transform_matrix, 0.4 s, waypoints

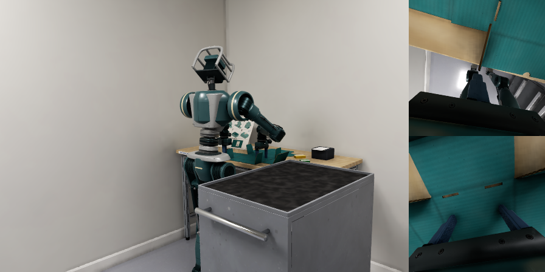R 458 -75 15, 0 1 -100, -100 1 0, 96. L 280 131 47, 1 1 -100, -3 -100 -1, 0. Base. Camera -1515 -1424 533, 71 69 -14, 70 -72 -3
right matrix: -0.013 -1.000 0.001 0.458 -1.000 0.013 0.006 -0.075 -0.006 -0.001 -1.000 0.015; gripper: 0.096
left matrix: 1.000 -0.027 0.011 0.280 -0.027 -1.000 0.011 0.131 0.011 -0.011 -1.000 0.047; gripper: 0.000
base: 0.000 0.000 0.000

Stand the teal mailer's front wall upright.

right matrix: -0.007 -1.000 0.000 0.457 -1.000 0.007 0.009 -0.075 -0.009 0.000 -1.000 -0.003
left matrix: 1.000 -0.028 0.008 0.284 -0.028 -1.000 0.010 0.131 0.008 -0.010 -1.000 0.045
